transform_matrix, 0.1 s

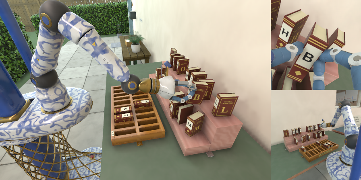R 702 -217 1103, 97 -1 -24, -1 -100 -2, 20, tips 0 -28 146, 8 10 142, -7 10 142. Base. Camera 429 -666 1430, 8 83 -55, 99 -14 -7
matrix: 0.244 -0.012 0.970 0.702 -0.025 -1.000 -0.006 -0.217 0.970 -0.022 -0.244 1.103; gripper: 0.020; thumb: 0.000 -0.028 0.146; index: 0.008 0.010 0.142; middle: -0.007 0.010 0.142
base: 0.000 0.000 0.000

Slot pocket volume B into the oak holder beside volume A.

matrix: 0.433 -0.114 0.894 0.668 -0.088 -0.993 -0.084 -0.172 0.897 -0.042 -0.440 1.116; gripper: 0.005; thumb: 0.000 -0.003 0.134; index: 0.010 -0.008 0.138; middle: -0.009 -0.009 0.138
